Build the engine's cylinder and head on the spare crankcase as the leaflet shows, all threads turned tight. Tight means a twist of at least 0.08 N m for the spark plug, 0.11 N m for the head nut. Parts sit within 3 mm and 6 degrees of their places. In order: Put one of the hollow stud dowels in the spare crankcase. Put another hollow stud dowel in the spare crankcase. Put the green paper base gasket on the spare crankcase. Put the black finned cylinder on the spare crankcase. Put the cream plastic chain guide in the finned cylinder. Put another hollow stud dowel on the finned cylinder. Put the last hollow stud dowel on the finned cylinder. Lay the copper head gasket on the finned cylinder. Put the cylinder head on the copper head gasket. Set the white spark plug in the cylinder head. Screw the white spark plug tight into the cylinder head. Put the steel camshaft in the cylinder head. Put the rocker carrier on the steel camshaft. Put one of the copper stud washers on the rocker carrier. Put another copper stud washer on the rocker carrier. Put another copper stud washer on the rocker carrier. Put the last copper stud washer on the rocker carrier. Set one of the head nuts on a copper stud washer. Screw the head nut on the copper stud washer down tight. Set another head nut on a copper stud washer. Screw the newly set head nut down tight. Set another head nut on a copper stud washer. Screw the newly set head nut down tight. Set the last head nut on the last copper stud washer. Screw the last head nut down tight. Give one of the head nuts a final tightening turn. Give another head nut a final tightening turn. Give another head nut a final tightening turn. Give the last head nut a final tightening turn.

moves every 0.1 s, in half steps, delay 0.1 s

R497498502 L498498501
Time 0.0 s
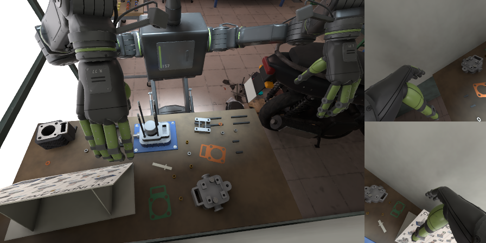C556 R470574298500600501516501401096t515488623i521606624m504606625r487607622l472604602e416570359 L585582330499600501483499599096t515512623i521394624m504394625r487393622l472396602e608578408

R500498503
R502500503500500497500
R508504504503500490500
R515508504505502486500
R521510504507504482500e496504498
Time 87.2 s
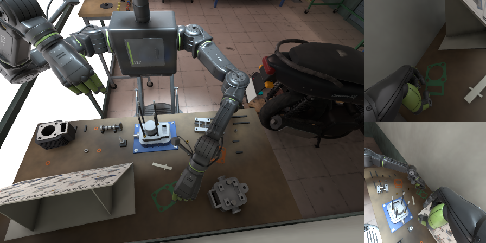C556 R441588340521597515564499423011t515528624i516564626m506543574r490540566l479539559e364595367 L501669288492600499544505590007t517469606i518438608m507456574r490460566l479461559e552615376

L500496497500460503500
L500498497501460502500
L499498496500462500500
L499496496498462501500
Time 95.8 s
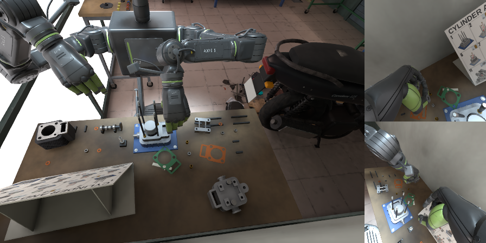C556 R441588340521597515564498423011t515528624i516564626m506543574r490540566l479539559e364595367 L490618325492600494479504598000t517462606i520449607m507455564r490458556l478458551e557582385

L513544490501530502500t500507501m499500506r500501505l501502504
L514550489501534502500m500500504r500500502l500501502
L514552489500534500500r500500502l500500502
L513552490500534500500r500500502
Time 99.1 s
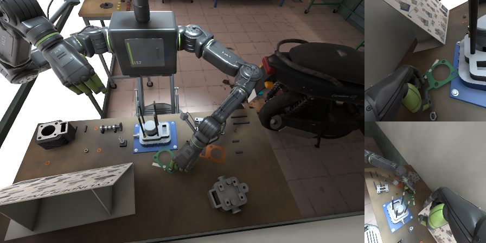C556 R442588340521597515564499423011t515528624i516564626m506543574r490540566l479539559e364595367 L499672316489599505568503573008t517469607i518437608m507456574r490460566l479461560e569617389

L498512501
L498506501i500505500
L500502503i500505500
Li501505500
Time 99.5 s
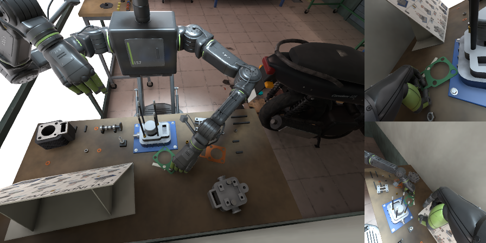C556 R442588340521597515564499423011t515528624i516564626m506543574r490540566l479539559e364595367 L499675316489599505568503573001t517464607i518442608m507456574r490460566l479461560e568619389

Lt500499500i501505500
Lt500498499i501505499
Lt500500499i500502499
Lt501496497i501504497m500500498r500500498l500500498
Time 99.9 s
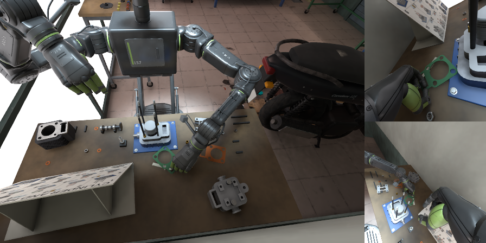C556 R442588340521597515564499423011t515528624i516564626m506543574r490540566l479539559e364595367 L499675316489599505568503573000t517464607i519446609m507456574r490460566l479461560e568619389

Lt501495497i501505497m500500497r500500497
Lt501494497i501506497m500500497l500500497
Lt501493497m500500497r500500497
Lt501492496i501507496m500500497r500500497l501499498
L498494501i501508496m500500497r500500497l501499498
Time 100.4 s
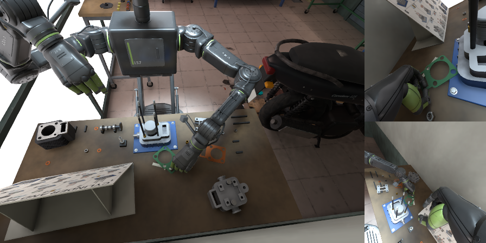C556 R442588340521597515564499423011t515528624i516564626m506543574r490540566l479539559e364595367 L499675316489599505568503573000t517464607i519447608m507456571r490460563l479461557e568619389

L498476501t501491495i501509495m500500497r500500497l501499498
R500498500498498501500 L500454503500498500500
L500428503500488500500t501489494i502510493m500500497r500499497l500500498
L500406503499478498500e508448504
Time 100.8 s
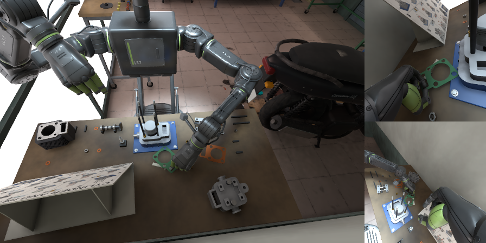C556 R442588340520597515565498424011t515528624i516564626m506543574r490540566l479539559e364595367 L499671316489599505568503574000t517464607i519447609m507456567r490460560l479460554e569617389

L500392503499472498500m500500497l500500498e508440507
L501390504500470500500e505444506
L498388507500468500500t501490495m500499498r499499499l500499499e497442502
L496390511499468498500e495444504
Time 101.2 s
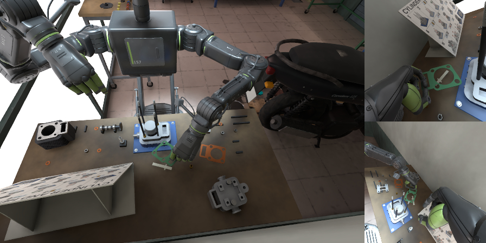C556 R442587340520597515565498424011t515528624i516564626m506543574r490540566l479539559e364594367 L499649317489599503552504585000t517464607i521447609m507456564r490459557l479460552e570606390

L489394526499468498500e495446506
L483398540498468501500r500499499l500499499e494442509
L473416560500468500500e493444510
L465430576500470500500e490446510
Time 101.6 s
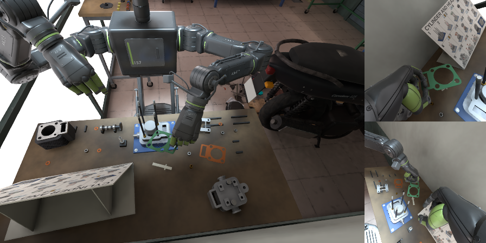C556 R442587340520597515565498424011t515528624i516564626m506543574r490540566l479539559e364595367 L497627321489599499530504595000t517463607i521447609m507455563r490458557l478459551e569593392

L460446590500470500500e486450508
L458460594500468500500e479448506
L458472594500470500500e471446502
L460480590502472499500t502489493i500508496
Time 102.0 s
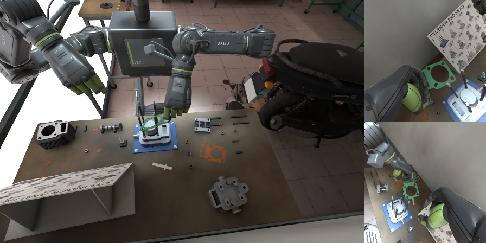C556 R442588340520597515565498424011t515528624i516564626m506543574r490540566l479539559e364595367 L490615339490599496507505600000t517464608i521448607m507455563r490457556l478458551e566582394

L468494574502478499500t501492496i500507497r500499500
L475508554501484502500
L488510527501492502500t502491496
Li502507495
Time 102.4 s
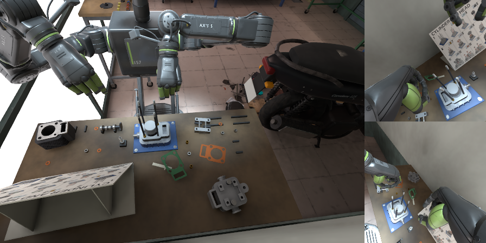C556 R441588340520597515565498424011t515528624i516564626m506543574r490540566l479539559e364595367 L483613355491599493490506599000t517461606i520451607m507455563r490457556l478458551e561573393

hold
L501498502500500500500i501507496r500500499
L500498503t501497499i501502499m500499498r500499498l500499498
Lt500499499i500500499m500500501r499500500l501500500
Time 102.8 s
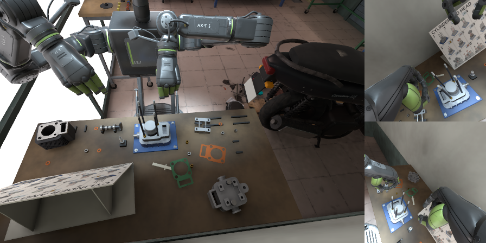C556 R442588340520597515565499424011t515528624i516564626m506543574r490540566l479539559e364595367 L483614355491599494489505599000t517460606i520450607m507455563r490457556l478458551e560573393

Rt500498501i499504501 Lt500499499i499500500m500501503r500501502l501501502
Rt499488502i498516502 Lm500501505r500502504l501502504
Rt500474502i499529501 Lm500501504
Rt500466498i500534497 Lr500501502l500501502
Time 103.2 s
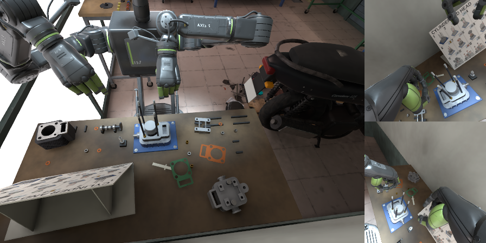C556 R442588340520597515565498424017t515525625i515570627m506543574r490540566l479539559e364595367 L482614356491599494489505599000t517461606i520449607m507456565r490458557l479459552e560573393

Rt501472496i501526496 Lr500500502
Lm500500501r500500501l500500501
Rt500493498 Lr500500501
Li500501499
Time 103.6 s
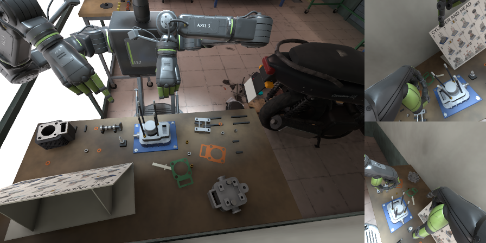C556 R442588340520597515565498424069t515490624i515605624m506543574r490540566l479539559e364595367 L482614356491599494489505599000t517461606i520449607m507456567r490458560l478460554e560573393

hold
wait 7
L520494503500504503500
L540490503501508504500
L565484504502512506500
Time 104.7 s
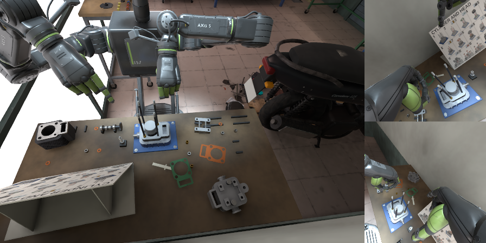C556 R441588340520597515565498424071t515488623i515606624m506543574r490540566l479539559e364595367 L484613355491599494490505599000t517461606i519449607m507456568r490458560l478460555e562574394

L581480505503516508500
L591478505503518508500
L592478503503520508500
L592478503504520509500
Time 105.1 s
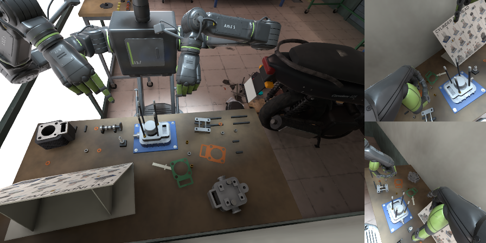C556 R442588340520597515565498424071t515488623i515606624m506543574r490540566l479539559e364595367 L500610356485599497501503600000t517461606i519449607m507456568r490458560l478460555e577584407

L592478503504520509500e543544575
L591478505503520508500e531534564
L584478505502518506500e520526550
L570482503502514506500
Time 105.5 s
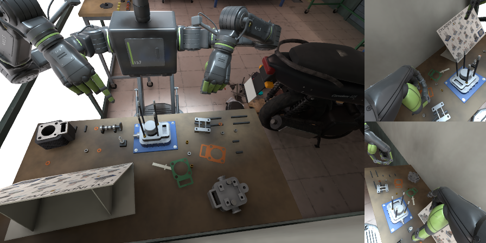C556 R442587340520597515565498424071t515488623i515606624m506543574r490540566l479539559e364595367 L520605356478598503515501599000t517461606i519449607m507456568r490458560l478460555e587594422

L554486502502512506500
L537490502502508503500
L521492502501504502500
L508496501500502500500
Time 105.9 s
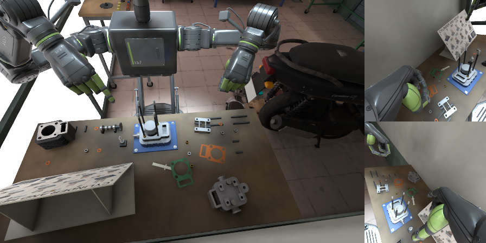C556 R442588340520597515565499424071t515488623i515606624m506543574r490540566l479539559e364595367 L532603356474596506524500597000t517461606i519449607m507456568r490458560l478460555e589597428

L501498502
hold
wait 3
L495496504
hold
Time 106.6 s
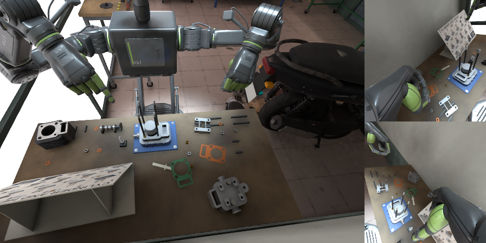C556 R442588340520597515565499424071t515488623i515606624m506543574r490540566l479539559e364595367 L534602356474596507525500597000t517461606i519449607m507456568r490458560l478460555e589598428

hold
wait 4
B500501500
B498508500
B495519501
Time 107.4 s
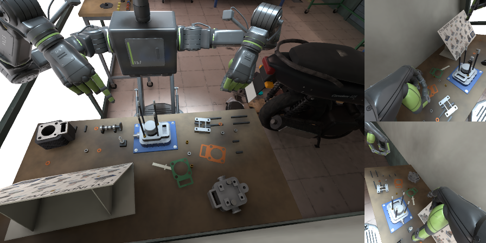C556 R442588340520597515565498424071t515488623i515606624m506543574r490540566l479539559e364595367 L534602356474596507525500597000t517461606i519449607m507456568r490458560l478460555e589597428

B492531501
B489541502
Lt501498499 B487549502
L502500503 B486555503
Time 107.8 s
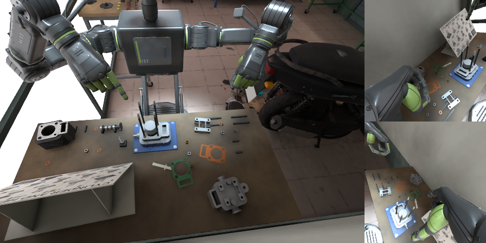C556 R453588344520597515565498424071t515488623i515606624m506543574r490540566l479539559e376595371 L545602361474596507525500597000t517461606i519449607m507456568r490458560l478460555e601598433

B485558503
B485559503
B485556502
B486552502
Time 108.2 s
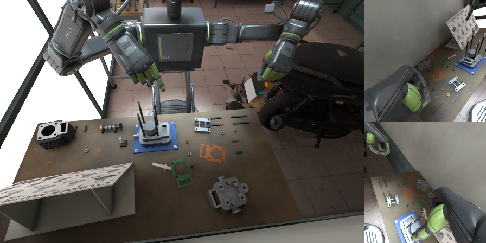C556 R479587353520597515566499425071t515488623i515606624m506543574r490540566l479539559e401595379 L570602370474596506524500597000t517461606i519449607m507456568r490458560l478460555e625597443

B488544502
B491535502
B494525501
B497513500
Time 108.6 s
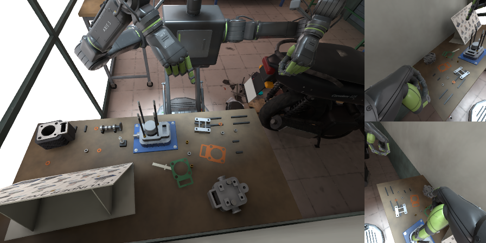C556 R499587360519597515566499425071t515488623i515606624m506543574r490540566l479539559e420595386 L591602378473596506523500597000t517461606i519449607m507456568r490458560l478460555e644597450

hold
hold
Li500502500
hold
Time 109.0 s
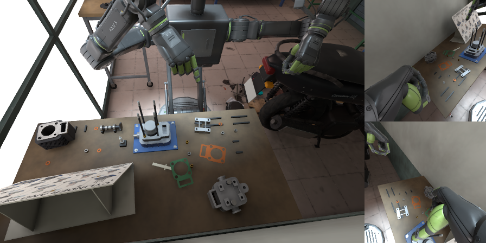C556 R501588361520597515566498425071t515488623i515606624m506543574r490540566l479539559e423595387 L593602379474596506523500597000t517461606i519449607m507456568r490458560l478460555e647597451

L505500504500500500500
hold
hold
hold
